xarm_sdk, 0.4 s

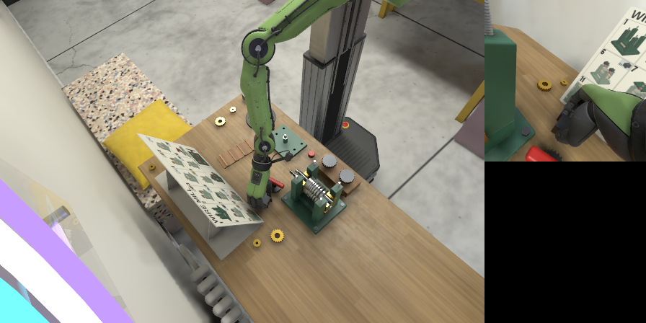R 183 -658 27, 16 6 -98, 35 -94 0, 26, tips 16 26 124, 21 67 125, 4 66 125, -12 66 122. Base. Camera 547 -910 1071, -45 24 -86, 63 76 -11
arm.set_servo_cartesian([183.5, -657.5, 26.9, 179.8, -10.1, 20.7])
arm.set_gripper_position(226)
arm.move_thumb(16.0, 26.2, 124.1)
arm.move_index(20.6, 67.0, 125.2)
arm.move_middle(3.5, 66.5, 125.0)
arm.move_ring(-12.4, 65.6, 121.6)
base.move(0.0, 0.0, 0.0)

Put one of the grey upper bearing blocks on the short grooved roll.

arm.set_servo_cartesian([183.2, -658.4, 30.7, 180.0, -10.0, 20.6])
arm.set_gripper_position(96)
arm.move_thumb(16.8, 47.7, 116.9)
arm.move_index(20.1, 54.7, 121.1)
arm.move_middle(4.7, 59.5, 122.8)
arm.move_ring(-11.8, 62.8, 120.6)
